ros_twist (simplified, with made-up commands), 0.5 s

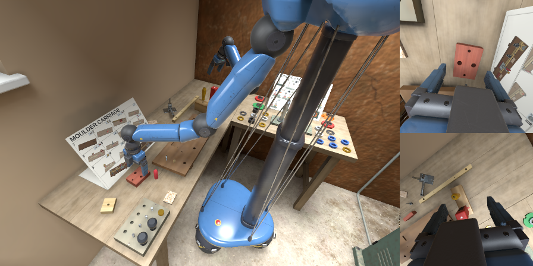R 441 -445 322, 34 -15 -93, -40 -91 0, 94. L 518 370 73, 0 0 -100, 99 -13 0, 92. Base. Camera 43 832 814, 26 -73 -63, -92 -40 8

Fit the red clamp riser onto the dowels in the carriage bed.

right_twist: {linear: {x: 0.000, y: 0.000, z: 0.000}, angular: {x: 0.00, y: 0.00, z: 0.00}}
right_gripper: {position: 0.094}
left_twist: {linear: {x: -0.001, y: 0.003, z: -0.010}, angular: {x: 0.00, y: 0.00, z: 0.00}}
left_gripper: {position: 0.092}
cmd_vel: {linear: {x: 0.000, y: 0.000}, angular: {z: 0.000}}
